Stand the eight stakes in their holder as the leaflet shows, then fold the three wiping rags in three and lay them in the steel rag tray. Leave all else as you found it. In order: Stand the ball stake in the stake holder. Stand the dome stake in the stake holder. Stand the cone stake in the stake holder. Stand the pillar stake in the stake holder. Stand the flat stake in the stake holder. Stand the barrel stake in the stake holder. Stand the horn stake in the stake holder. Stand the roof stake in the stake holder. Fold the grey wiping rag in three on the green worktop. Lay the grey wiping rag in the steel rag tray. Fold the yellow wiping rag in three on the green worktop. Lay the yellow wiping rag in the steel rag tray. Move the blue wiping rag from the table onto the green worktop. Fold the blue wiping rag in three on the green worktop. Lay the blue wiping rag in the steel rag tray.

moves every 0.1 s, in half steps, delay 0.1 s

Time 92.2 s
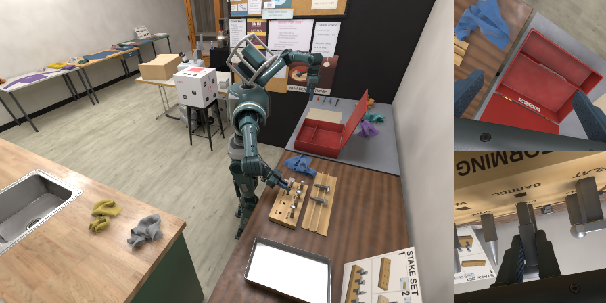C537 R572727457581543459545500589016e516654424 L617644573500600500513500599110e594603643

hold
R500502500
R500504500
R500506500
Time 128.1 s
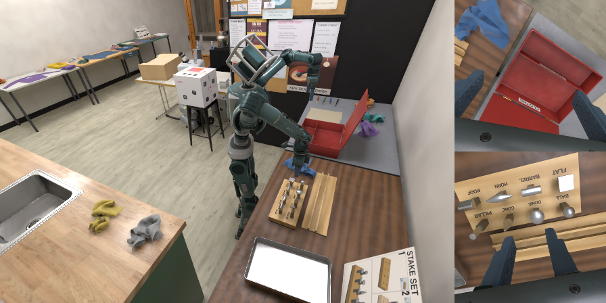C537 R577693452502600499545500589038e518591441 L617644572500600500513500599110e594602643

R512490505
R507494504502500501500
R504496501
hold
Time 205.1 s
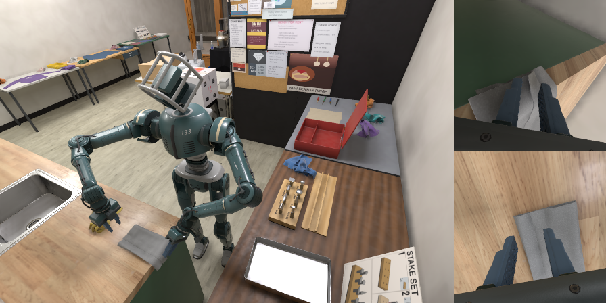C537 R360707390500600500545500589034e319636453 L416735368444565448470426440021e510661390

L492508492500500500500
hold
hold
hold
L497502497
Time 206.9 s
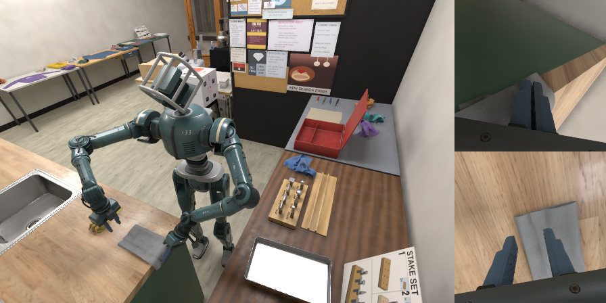C537 R360707390500600500545500589034e319636453 L414737365444565448470426440002e508661389

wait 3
L502498500503498497500
L502494500506498492500
L500488498511496487500
L500486498515494484500
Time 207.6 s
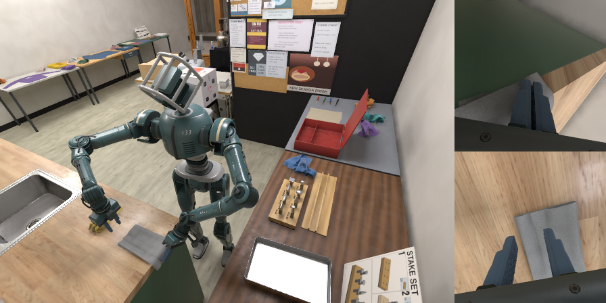C537 R360707390500600500545500589034e319636453 L414736365447568450468429437002e507659389

L501484498518492479500
L503482495519492477500
L501482494521492476500
L501486494523494476500
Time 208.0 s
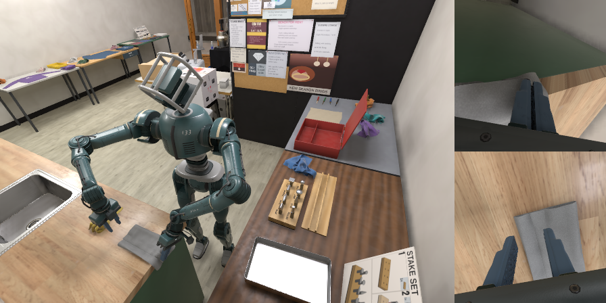C537 R360707390500600500545500589034e319636453 L414732364462582457462444426002e499647385

L499488494521494476500e460464497
L496488493521494476500e467486500
L497490495523496478500e465496500
L499490494523496478500
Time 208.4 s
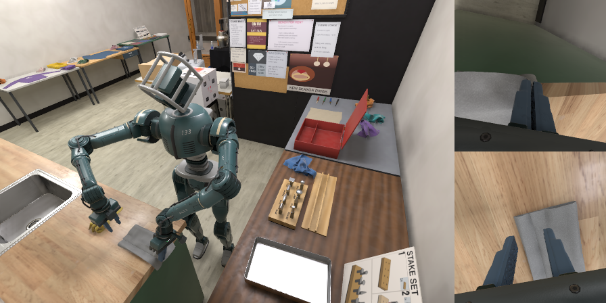C537 R360707390500600500545500589034e319636453 L413729363479593471457465417002e490639385

L498490492521496478500
L496494493524498480500
L496498493524500482500
L494500491523500486500
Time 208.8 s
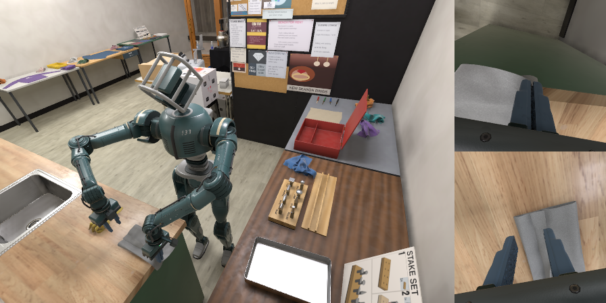C537 R360707390500600500545500589034e319636453 L413727362494599489455488411002e482639385

L494500493522500488500
L497500495518500489500
L497500497511500493500
L499500496507500496500
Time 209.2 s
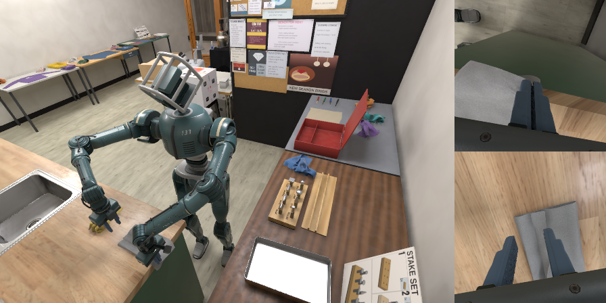C537 R360707390500600500545500589034e319636453 L412728360503600505455506411002e475644386

L500500498
hold
hold
hold
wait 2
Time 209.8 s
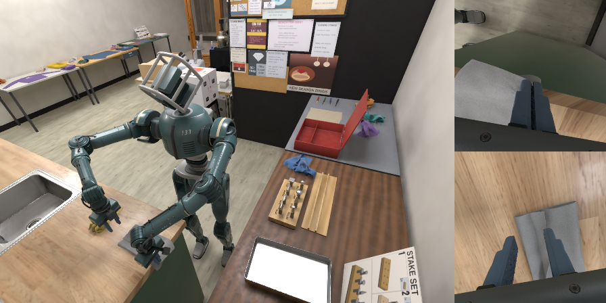C537 R360707390500600500545500589034e319636453 L412728360504600508455508411002e473645387

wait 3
R504504501500500500466
R510508500
R518514500498500500500
R525518500497500503500
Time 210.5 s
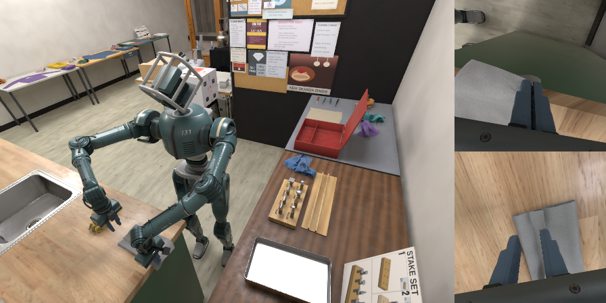C537 R361708390500600500545500589021e319636452 L412728360504600507455508411002e473645387

R529522501
R533526502496500501500
R537528501496500501500
R539528501497500503500
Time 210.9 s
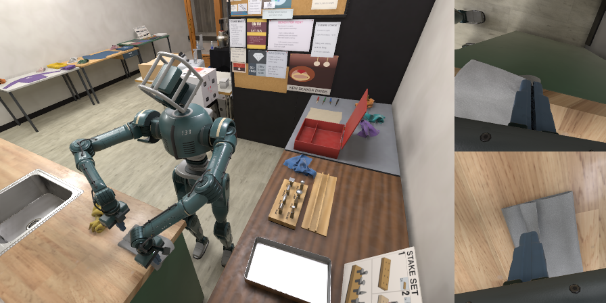C537 R368713391499600497545503589000e321639449 L412728360504600507455508411002e473645387

R541530500497500503500
R539530501494500501500
R537530501494500501500
R537530499497500503500
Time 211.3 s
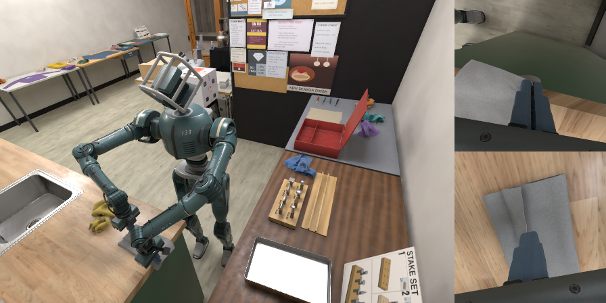C537 R377720391497600493545507589000e325642445 L412728360504600507455508411002e473645387

R532534494495500503500e523512478
R521540493493500504500e519512483
R504536491 L500502500502500500500
R489528488 L500502498
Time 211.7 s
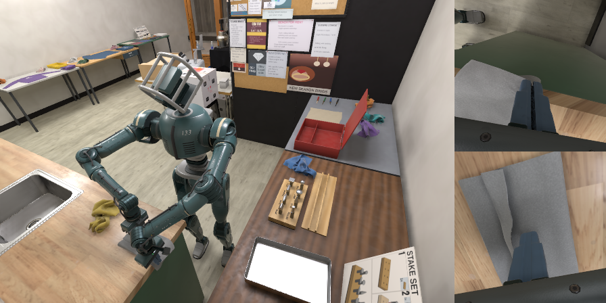C537 R383729390494599489545512589000e331646440 L412728360504600508455509411002e473646387

R472516488501500498500 L500504498501500498500
R458506490505500497500 L498504499
R454498491507500496500 L498506499502500500500
R455498492507500496500 L500506498504500499500
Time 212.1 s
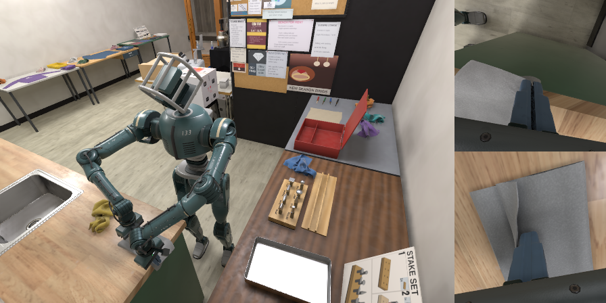C537 R376731387496600492545509589000e329648442 L412728360505600509455510411002e472647387

R459498492507500496500 L500506498
R465496492507500496500 L498504499502500500500
R472496495505500497500 L498504499503500497500
R477498497503500497500 L500504498
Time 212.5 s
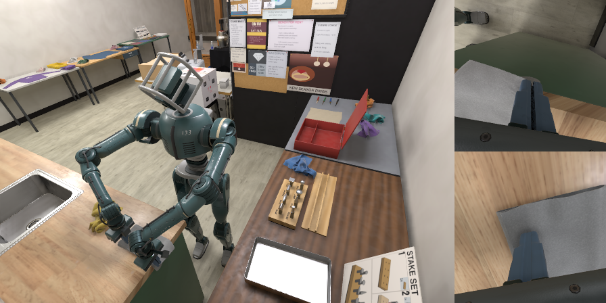C537 R368730385499600498545503589000e327648444 L411730359506599511455512412002e470648387

R483500498504500499500 L500504498
R489500497
hold
hold
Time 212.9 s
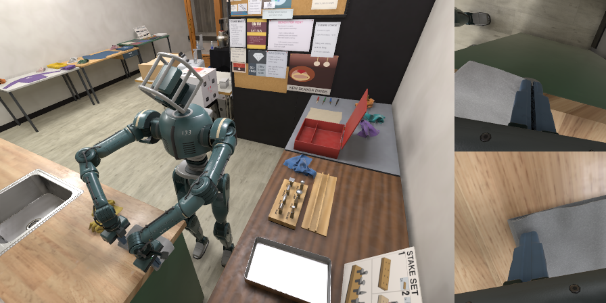C537 R364730385500600500545500589000e326648445 L411730359506599512455513412002e469649388

hold
R499492502500500500540 L500494498504496501540
R497482505 L501488496507494502540
R496470507e492478508 L503482495507492502540e501490498
R496462509 L503476495509488502540
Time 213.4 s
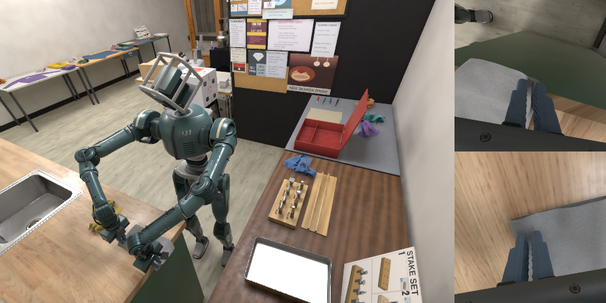C537 R364727386500600500545500589016e325646446 L411729359505599515458516411018e469648388

R495456512 L505476495513486503540
R495454512 L507480494515482504538
R495452512 L510486500518480506500
R495452512 L511492503518478506500
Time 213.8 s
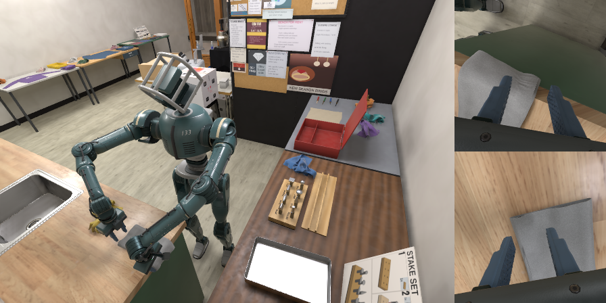C537 R363719388500600500545501589040e322642448 L413724357500597524467523408050e470648388

R495452512 L514496505520476505500
R495452512 L515496504522474507500
R495454512e491470515 L515494504522474507500
R495456512 L515496504522474507500
